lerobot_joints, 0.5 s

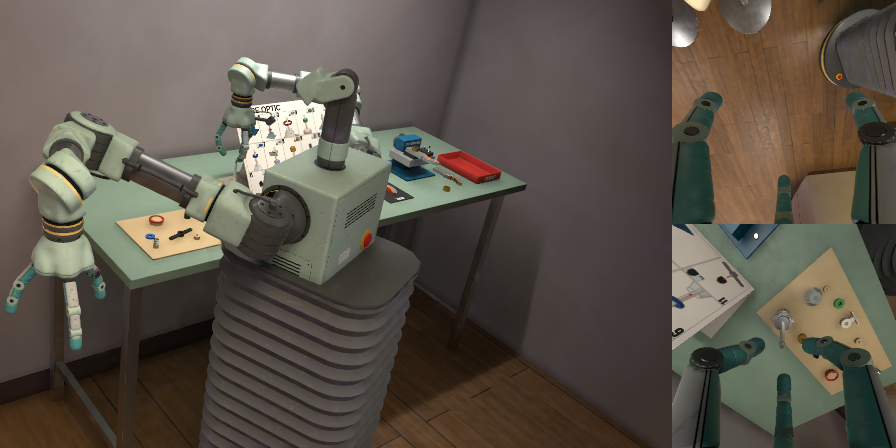R joints 109 57 -103 94 -116 113 90, 500 -364 186, 0 0 -100, 0 100 0, 50, tips 0 -33 146, 28 16 147, -29 17 147. L joints 108 19 70 111 28 119 95, 187 579 257, 0 0 -100, 0 -100 0, 142, tips 0 82 147, 71 -41 147, -71 -41 147. Torso joints 380. Base. Camera -564 1287 987, 35 -82 -45, -87 -46 18
{"right_j1.pos": 109.5, "right_j2.pos": 56.7, "right_j3.pos": -103.2, "right_j4.pos": 94.2, "right_j5.pos": -116.4, "right_j6.pos": 112.8, "right_j7.pos": 89.7, "right_grip.pos": 35, "right_thumb_x.pos": 0.0, "right_thumb_y.pos": -33.2, "right_thumb_z.pos": 146.4, "right_index_x.pos": 28.0, "right_index_y.pos": 16.2, "right_index_z.pos": 146.8, "right_middle_x.pos": -28.6, "right_middle_y.pos": 16.5, "right_middle_z.pos": 146.6, "left_j1.pos": 108.1, "left_j2.pos": 19.4, "left_j3.pos": 69.6, "left_j4.pos": 111.1, "left_j5.pos": 28.5, "left_j6.pos": 119.3, "left_j7.pos": 94.8, "left_grip.pos": 100, "left_thumb_x.pos": 0.0, "left_thumb_y.pos": 82.0, "left_thumb_z.pos": 146.6, "left_index_x.pos": 71.1, "left_index_y.pos": -41.1, "left_index_z.pos": 146.5, "left_middle_x.pos": -71.1, "left_middle_y.pos": -41.0, "left_middle_z.pos": 146.5, "t1.pos": 380.0, "forward.pos": 0.0, "left.pos": 0.0, "turn_left.pos": 0.0}

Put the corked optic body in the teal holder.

{"right_j1.pos": 99.9, "right_j2.pos": 58.7, "right_j3.pos": -102.1, "right_j4.pos": 96.7, "right_j5.pos": -117.9, "right_j6.pos": 103.5, "right_j7.pos": 95.0, "right_grip.pos": 7, "right_thumb_x.pos": 0.0, "right_thumb_y.pos": -17.0, "right_thumb_z.pos": 144.0, "right_index_x.pos": 10.7, "right_index_y.pos": 6.1, "right_index_z.pos": 142.5, "right_middle_x.pos": -11.7, "right_middle_y.pos": 7.0, "right_middle_z.pos": 142.7, "left_j1.pos": 108.0, "left_j2.pos": 19.4, "left_j3.pos": 69.6, "left_j4.pos": 111.0, "left_j5.pos": 28.5, "left_j6.pos": 119.3, "left_j7.pos": 94.8, "left_grip.pos": 100, "left_thumb_x.pos": 0.0, "left_thumb_y.pos": 82.0, "left_thumb_z.pos": 146.6, "left_index_x.pos": 71.1, "left_index_y.pos": -41.1, "left_index_z.pos": 146.5, "left_middle_x.pos": -71.1, "left_middle_y.pos": -41.1, "left_middle_z.pos": 146.5, "t1.pos": 380.0, "forward.pos": 0.0, "left.pos": 0.2, "turn_left.pos": 0.0}
